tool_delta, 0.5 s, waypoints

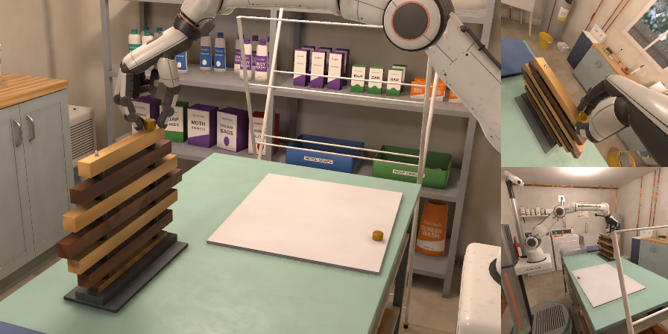R -201 353 1237, 0 100 1, -100 0 -7, 26, tips 21 42 177, 34 90 178, 9 90 178, -14 58 88, -31 58 81. Base. Camera 664, 1 34 94, 100 -2 0

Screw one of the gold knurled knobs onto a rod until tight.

R498500501499501466499t499501500i500500500m500500500r500499505l501499502
